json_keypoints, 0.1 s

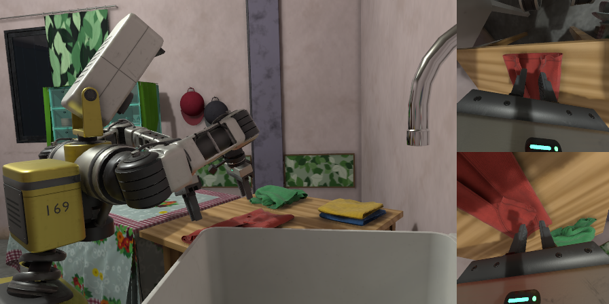R 589 33 99, 34 2 -94, 27 95 12, 26. L 343 6 84, 9 -30 -95, 29 92 -26, 25. Base. Camera -309 -838 400, 68 72 -12, 72 -69 -5
{"right": {"points": [547.1, 30.7, 211.7, 582.3, 11.1, 96.4, 594.8, 54.6, 101.8]}, "left": {"points": [332.1, 42.5, 197.7, 349.8, 26.9, 77.9, 336.6, -14.6, 89.9]}, "base": [0.0, 0.0, 0.000]}

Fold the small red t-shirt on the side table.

{"right": {"points": [535.5, 3.6, 218.8, 562.2, -14.4, 101.0, 580.5, 26.8, 107.7]}, "left": {"points": [331.5, 59.4, 201.3, 350.6, 45.4, 81.2, 330.6, 3.1, 92.7]}, "base": [0.3, 0.0, 0.000]}
